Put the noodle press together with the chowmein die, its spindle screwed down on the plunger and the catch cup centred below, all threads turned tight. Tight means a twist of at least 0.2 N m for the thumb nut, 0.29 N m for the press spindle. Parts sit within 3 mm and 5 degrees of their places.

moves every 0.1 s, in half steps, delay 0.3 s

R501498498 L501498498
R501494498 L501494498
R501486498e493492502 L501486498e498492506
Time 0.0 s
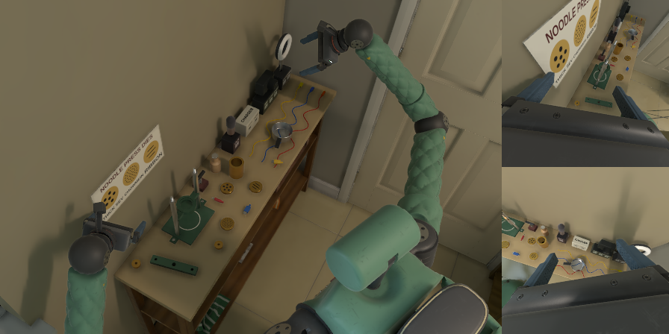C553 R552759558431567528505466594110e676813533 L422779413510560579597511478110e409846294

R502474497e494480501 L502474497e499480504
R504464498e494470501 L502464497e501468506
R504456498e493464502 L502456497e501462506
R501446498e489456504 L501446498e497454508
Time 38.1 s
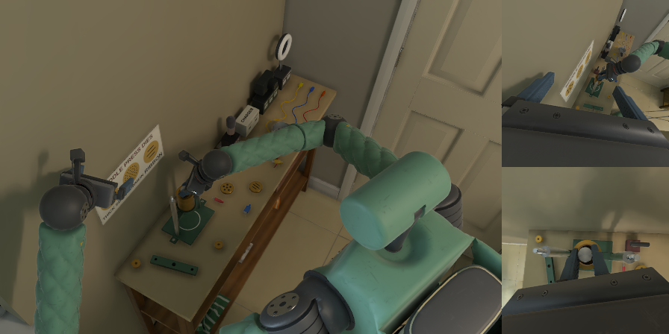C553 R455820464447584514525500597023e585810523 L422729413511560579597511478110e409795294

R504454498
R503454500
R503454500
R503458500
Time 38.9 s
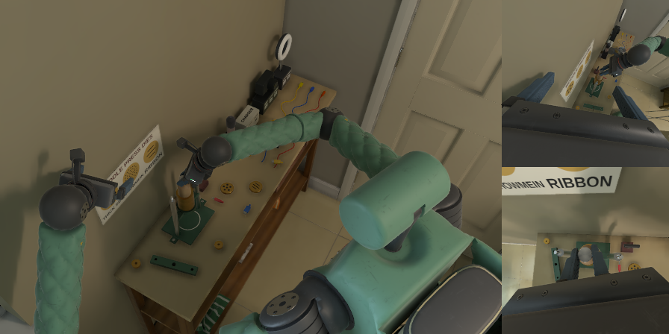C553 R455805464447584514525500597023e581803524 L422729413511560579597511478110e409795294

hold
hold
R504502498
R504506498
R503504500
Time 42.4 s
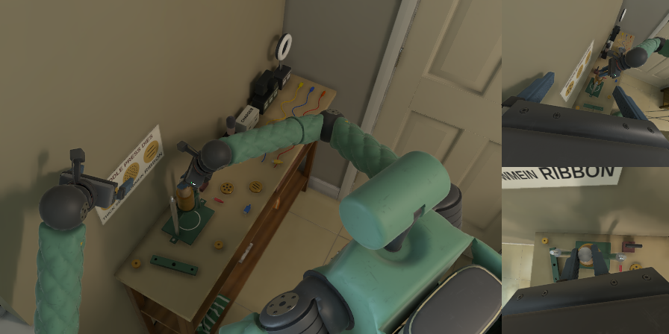C553 R455810464447584514525500597023e582805524 L422729413511560579597511478110e409795294

R503502500
R503502500
R503502500
R503502500
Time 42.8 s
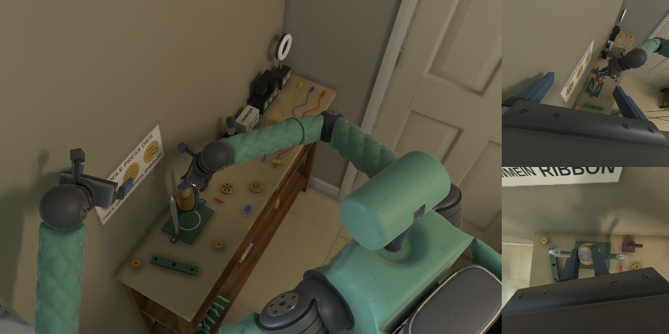C553 R455811464447584514525500597023e582806524 L422729413511560579597511478110e409795294

hold
R503500500
R503502500
R504502498
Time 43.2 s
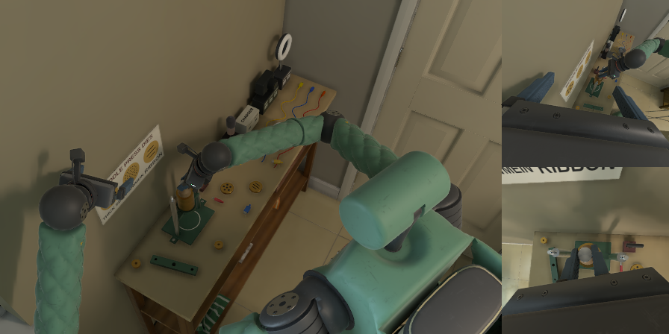C553 R455812464447584514525500597023e583806524 L422729413511560579597511478110e409795294

R504502498
hold
R503502500
R503502500
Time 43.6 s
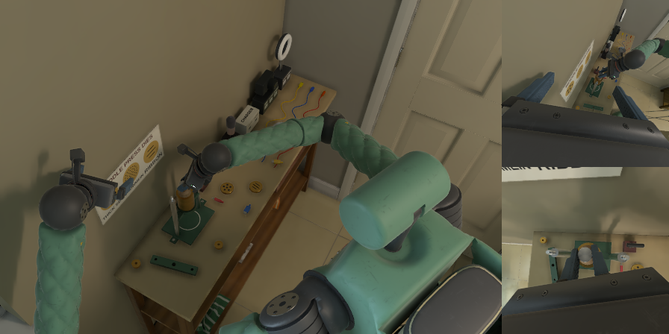C553 R455813464447584514525500597023e583807524 L422729413511560579597511478110e409795294

hold
R503500500
R503502500
R503502500
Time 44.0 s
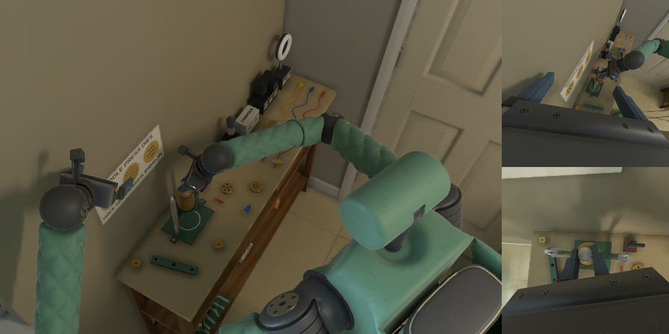C553 R455814464447584514525500597023e583807523 L422729413511560579597511478110e409795294

R503500500
R503500500
R503502500
hold
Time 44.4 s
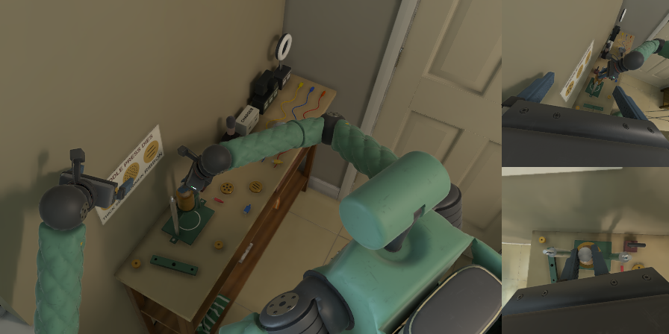C553 R455815464447584514525500597023e584808523 L422729413511560579597511478110e409795294

R503500500
R503500500
R503502500
R503502500
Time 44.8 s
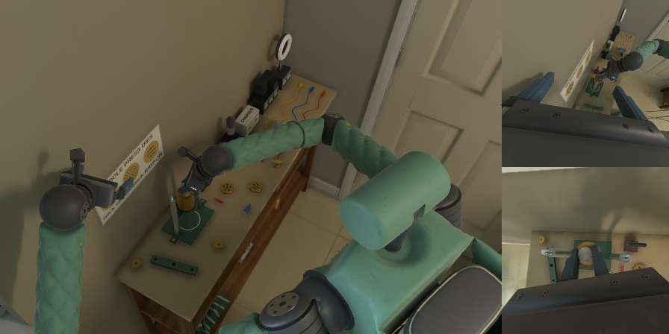C553 R455816464447584514525500597023e584808523 L422729413511560579597511478110e409795294

R506502499
R506500499
R503500500
R503502500
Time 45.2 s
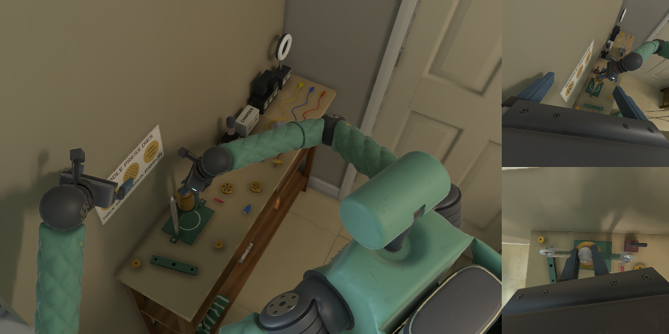C553 R455817464447584514525500597023e584809523 L422729413511560579597511478110e409795294

R503502500
R503502500
hold
R503502500
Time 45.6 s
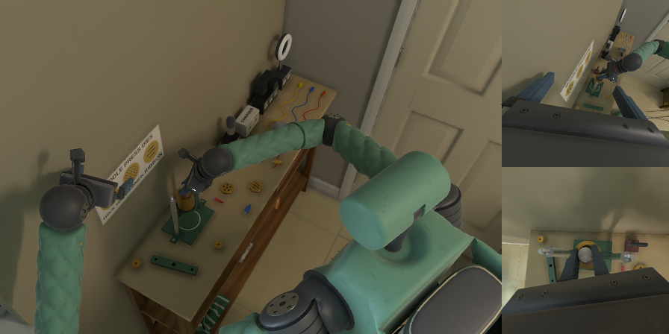C553 R455818464447584514525500597023e584810523 L422729413511560579597511478110e409795294

R503502500
R503502500
R503500500
R504502498
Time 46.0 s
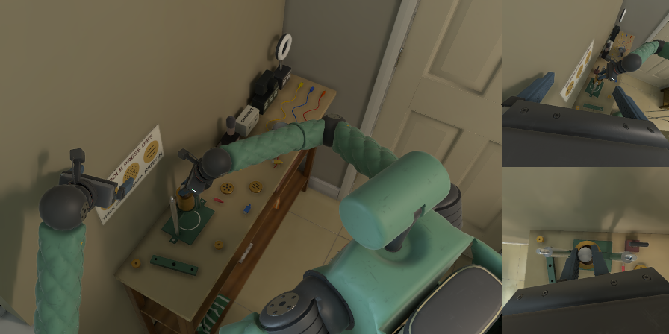C553 R455819464447584514525500597023e585810523 L422729413511560579597511478110e409795294

R504502498
R503502500
R503502500
hold
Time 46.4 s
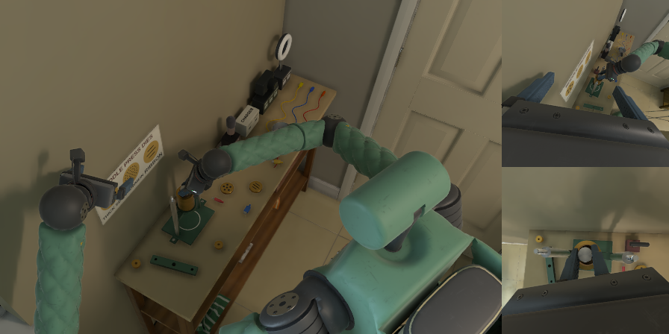C553 R455820464447584514525500597023e585811523 L422729413511560579597511478110e409795294

hold
hold
hold
R504502501
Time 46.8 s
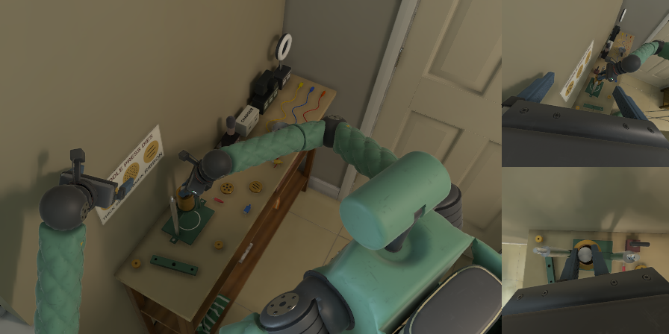C553 R455820464447584514525500597023e585811523 L422729413511560579597511478110e409795294

hold
R502502497
hold
R501500498
R500500500
hold
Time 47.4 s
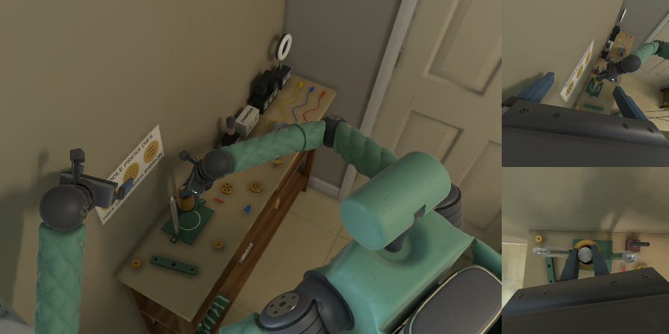C553 R455820464447584514525500597023e585811523 L422729413511560579597511478110e409795294

R502502501
hold
R505502504
R506500502
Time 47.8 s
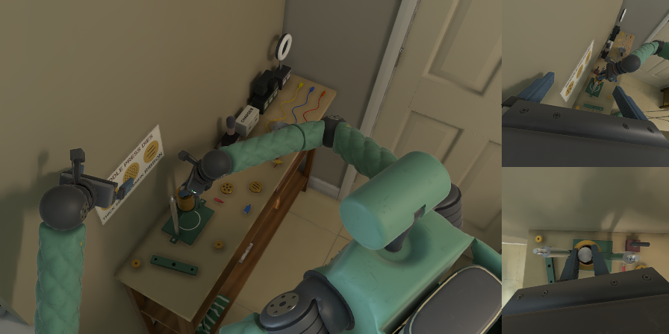C553 R455821464447584514525500597023e585811523 L422729413511560579597511478110e409795294

hold
R506502499
R507502498
R506502495
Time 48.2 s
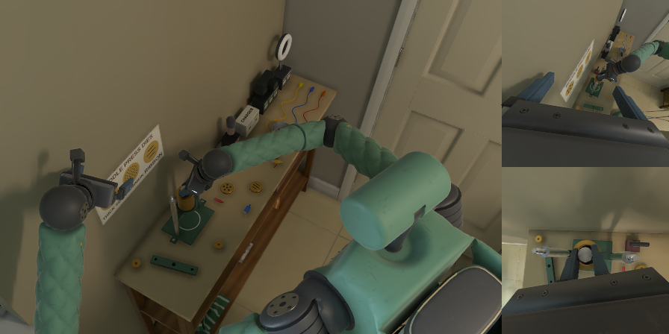C553 R455820465447584514525500597023e586811523 L422729413511560579597511478110e409795294

hold
R504500495
R502502494
R501502493
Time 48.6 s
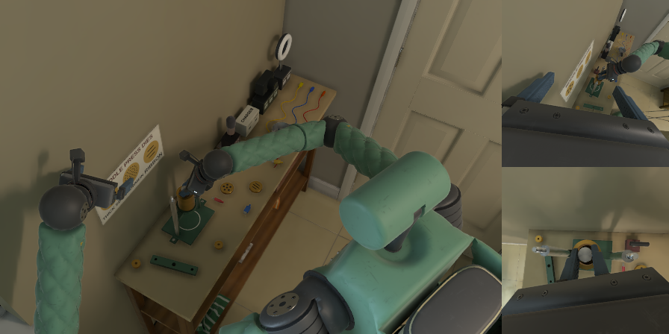C553 R456820464447583514525500597023e586811523 L422729413511560579597511478110e409795294

R499500494
R498500496
R496502495
R498502496
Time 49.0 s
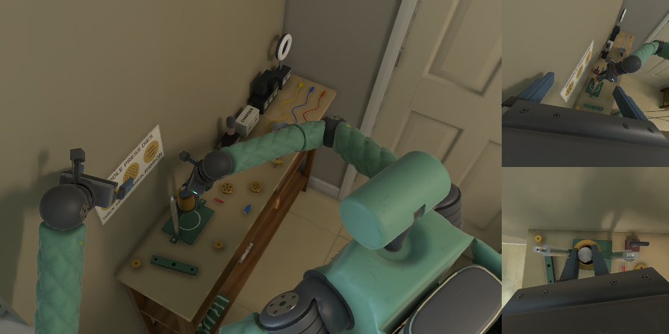C553 R455820464447584514525499597023e585811523 L422729413511560579597511478110e409795294

R498502499
R497500500
R497502500
R499502502
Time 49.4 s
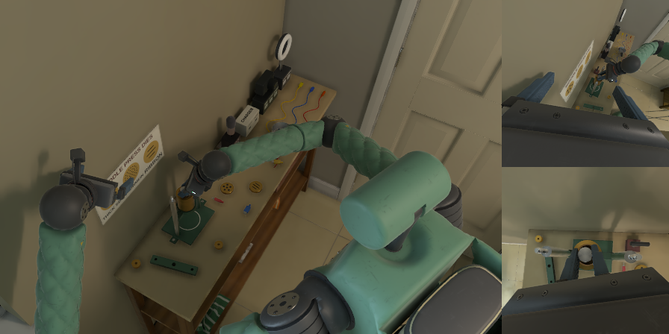C553 R455820464447584514525499597023e584811522 L422729413511560579597511478110e409795294

R500500503
R501500506
R504502505
R505502504
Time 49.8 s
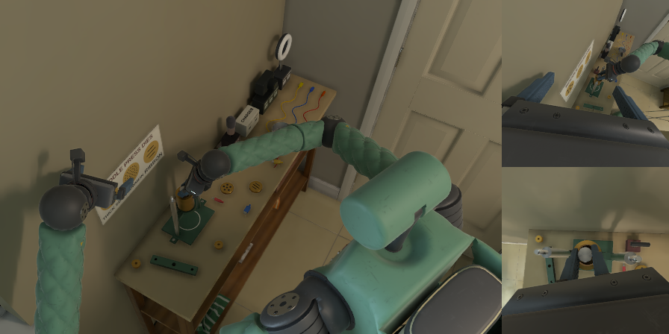C553 R455820464448584514525500597023e584811522 L422729413511560579597511478110e409796294

R506502505
R506500505
R508502503
R509502502
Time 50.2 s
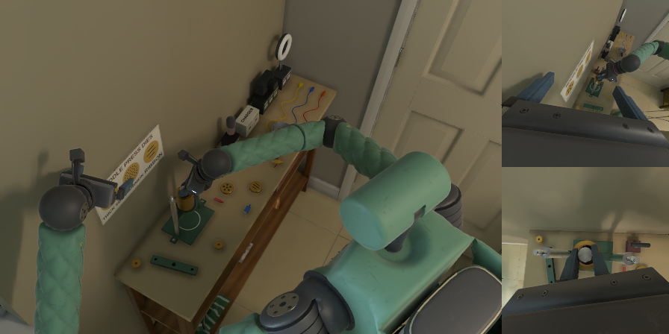C553 R455820464447584513525501597023e585811523 L422729413511560579597511479110e409795294

hold
R508500499
R508500496
R505502496
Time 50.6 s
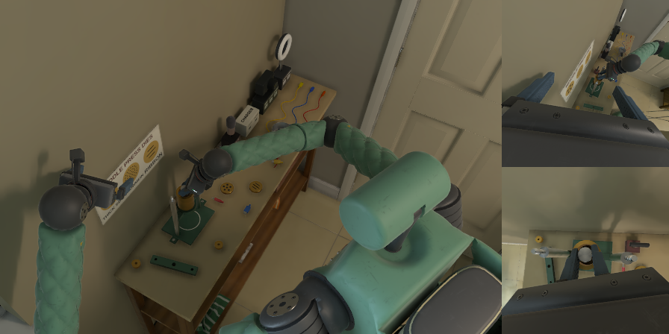C553 R455820465446583513525501597023e586811523 L422729413511560579597511478110e409795294

R505502496
R505502494
hold
R503500492
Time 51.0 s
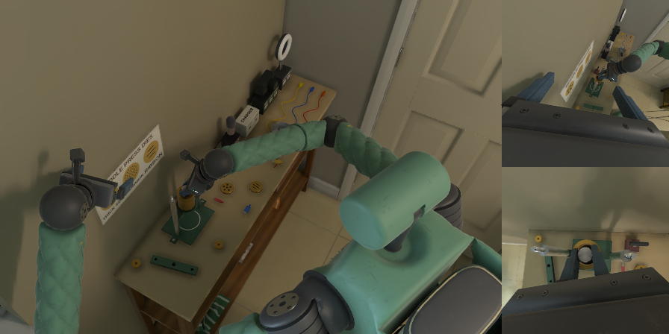C553 R456820465446583514525500597023e586811523 L422729413511560579597511478110e409795294

R502502491
hold
R501500496
R499500494
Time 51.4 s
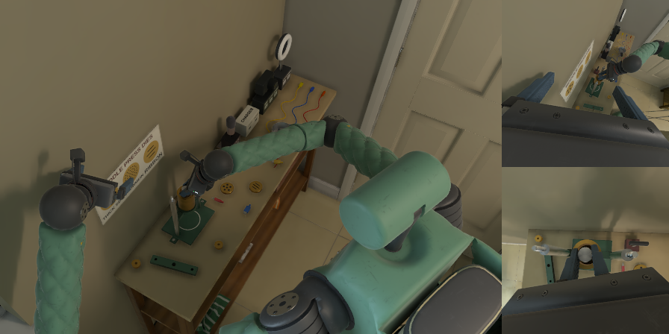C553 R456820464447583514525500597023e586811523 L422729413511560579597511478110e409795294

R499502492
R499502494
R498500496
R496500495
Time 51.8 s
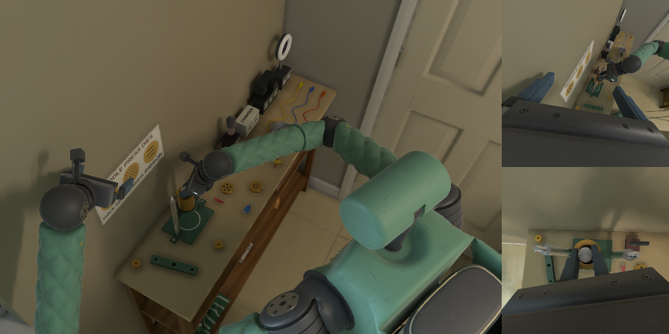C553 R456820464447584514525499597023e585811522 L422729413511560579597511478110e409795294

hold
R498502496
R496500495
R497500498
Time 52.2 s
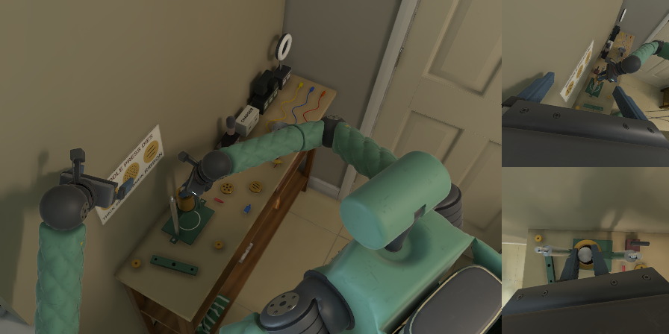C553 R455820464448584515525499597023e584811522 L422729413511560579597511478110e409795294

R497500498
R497502498
R498502499
R499500502
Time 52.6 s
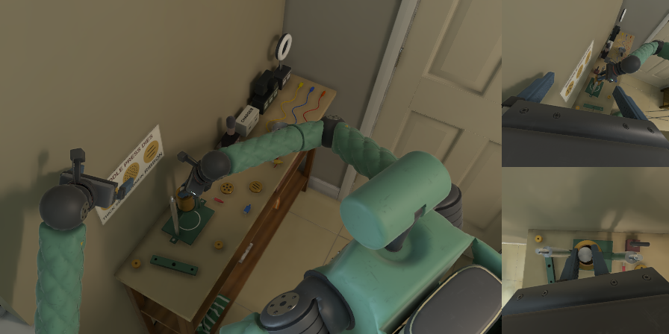C553 R455820464448584515525499597023e584810522 L422729413511560579597511478110e409796294

hold
R500502503
R500502503
R502500504
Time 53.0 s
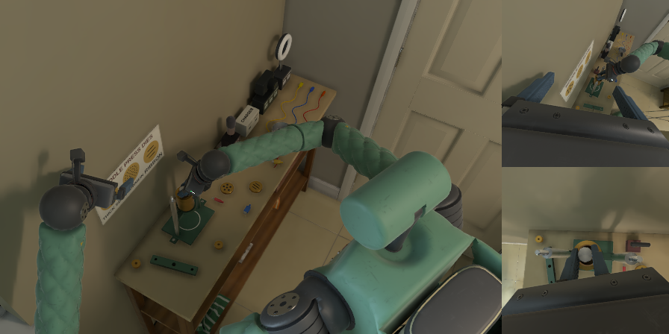C553 R454820464448584514525499597023e584811522 L422729413511560579597511478110e409796294

R504502505
R505502506
R505502506
R505500506
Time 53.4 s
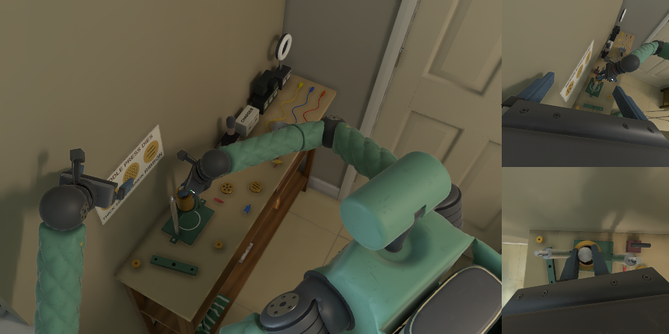C553 R454820464447584513525500597023e584811522 L422729413511560579597511478110e409795294

R506500505
R506502505
R506502502
R507502501
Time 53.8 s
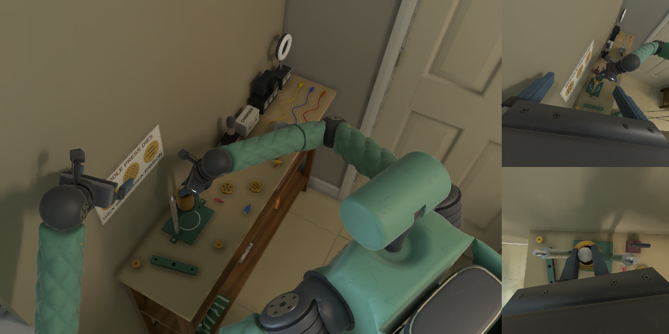C553 R455820465446584513525501597023e586811523 L422729413511560579597511478110e409795294

R509500502
hold
R507502501
R507502501
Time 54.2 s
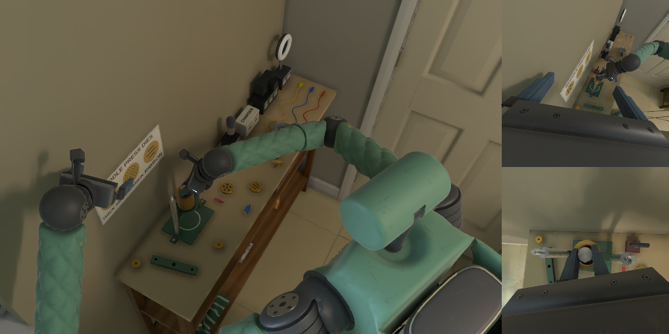C553 R455820465446583513525501597023e586811523 L422729413511560579597511478110e409795294

R510500500
R508502499
R507502498
R505502496
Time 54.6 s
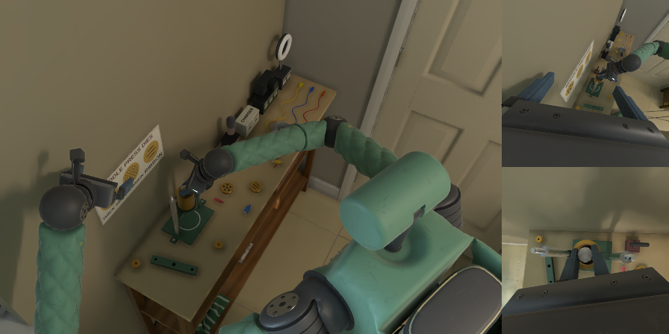C553 R455820465446583513525501597023e587811523 L422729413511560579597511478110e409795294

R505500496
R504500495
R505500494
R503502492
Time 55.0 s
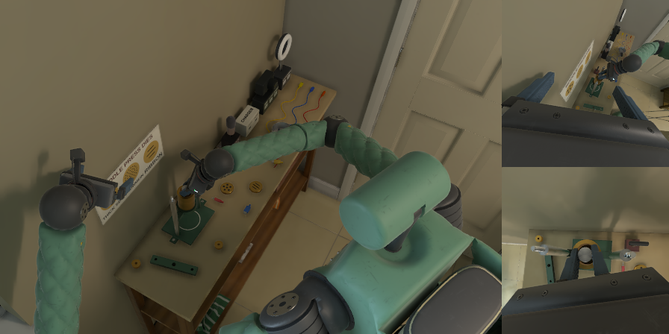C553 R456820465446583513525501597023e587811523 L422729413511560579597511478110e409795294

R503500492
hold
R502502494
R499502494
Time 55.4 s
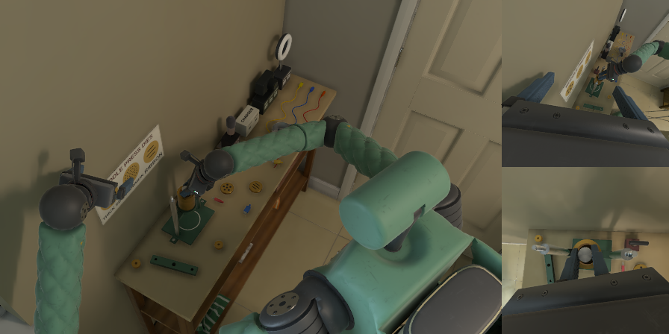C553 R456820464447583514525500597023e586811523 L422729413511560579597511478110e409795294

hold
R499500494
R499500492
R498502493
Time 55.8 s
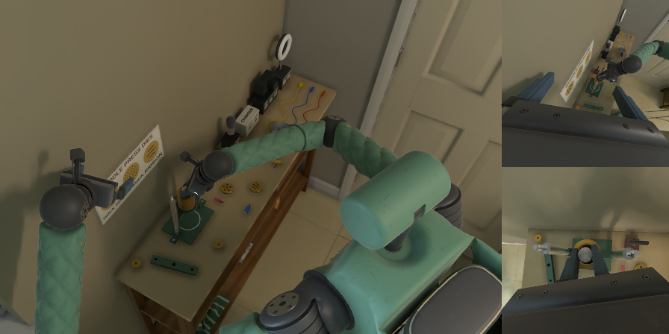C553 R456820464447584515525499597023e585811523 L422729413511560579597511478110e409795294

hold
R498500496
R498500493
R496500495
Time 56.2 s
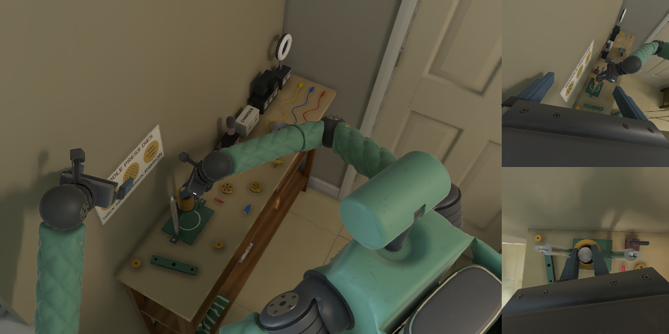C553 R456820463448584515525498597023e584811522 L422729413511560579597511478110e409795294

R496500495
R496500495
hold
R496502495
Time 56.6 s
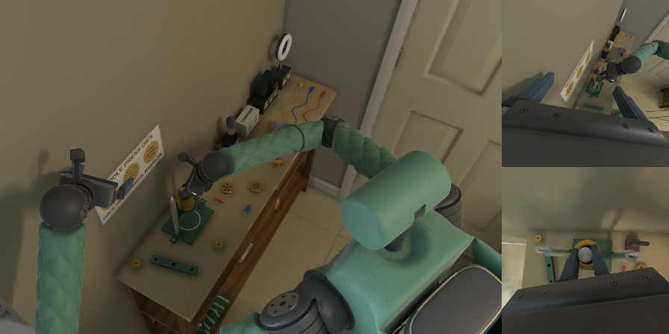C553 R455820463448584515525498597023e584811522 L422729413511560579597511478110e409795294

R497500498
R497500498
R497500498
R498502499
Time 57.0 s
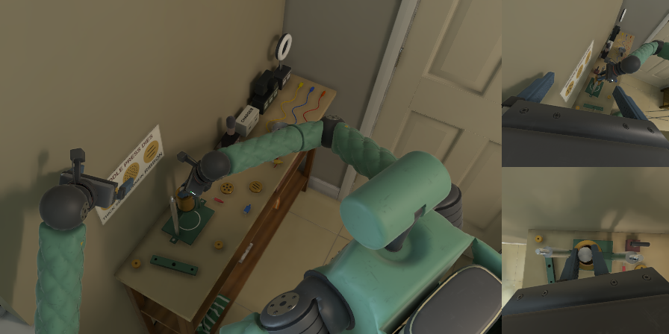C553 R455820463448584515525499597023e583811522 L422729413511560579597511478110e409795294

R499502502
R499500502
R500500503
R502502504
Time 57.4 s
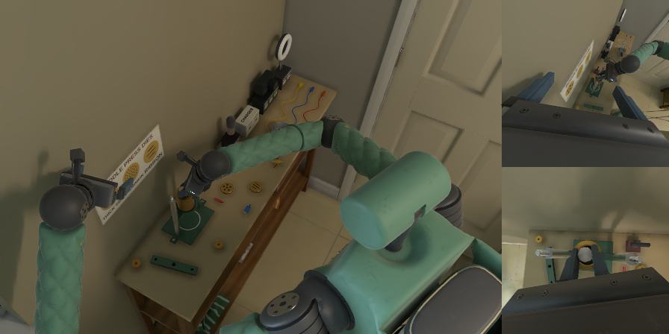C553 R454820464448584514525499597023e583811522 L422729413511560579597511478110e409796294

R504502505
R504500505
R504500505
R505502506
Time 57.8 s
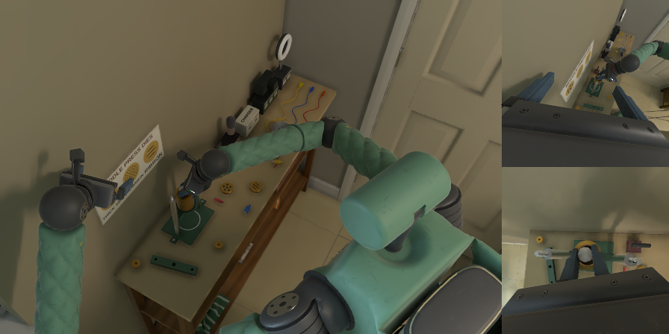C553 R454820464447584513525501597023e584811522 L422729413511560579597511478110e409795294

hold
R506502505
R508500506
hold
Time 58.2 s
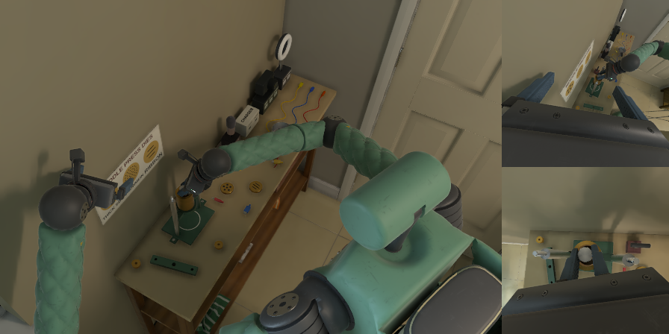C553 R454820465446583513525501597023e585811522 L422729413511560579597511478110e409795294

R505502504
R506502502
R508500503
R508500503
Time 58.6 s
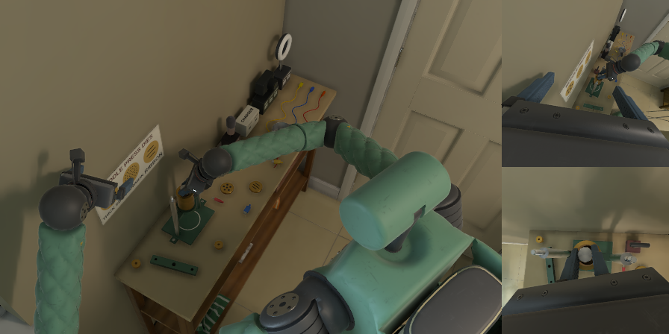C553 R455820465446583512525501597023e586811523 L422729413511560579597511478110e409795294

R509500502
hold
R507502501
R507502501
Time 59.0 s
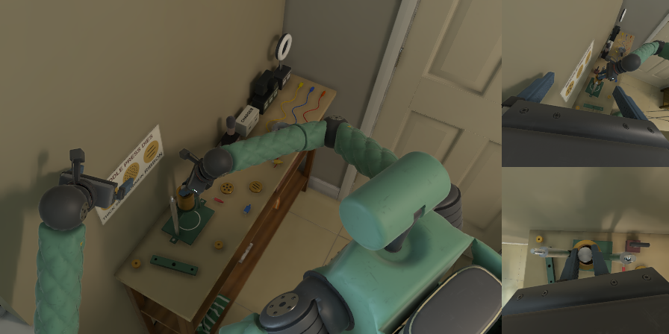C553 R455820465446583512525501597023e587812523 L422729413511560579597511478110e409795294

R508502499
R507500498
R505500496
R504502495
